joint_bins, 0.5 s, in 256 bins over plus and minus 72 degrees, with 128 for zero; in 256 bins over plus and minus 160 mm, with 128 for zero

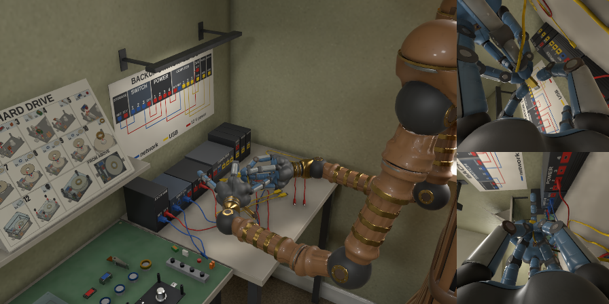R joints 57 -18 -47 99 81 -53 133, 662 -11 135, 74 67 1, -49 55 -67, 1, tips 0 -10 177, 11 1 178, 1 10 178, -9 -1 179. L joints 65 14 -78 84 106 -53 -95, 692 1 134, 43 -90 0, 0 0 -100, 30, tips 0 24 162, 133 0 168, 0 -26 162, -135 0 167. Torso joints 456. Base. Camera -11 1209 1011, 45 -74 -49, -85 -52 0

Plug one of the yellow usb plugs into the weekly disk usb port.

128 128 128 128 128 128 128 0 128 128 128 128 128 128 128 128 128 128 128 128 133 127 126 130 125 125 130 39 128 128 128 132 128 124 128 130 129 125 128 125 128 128 128 128
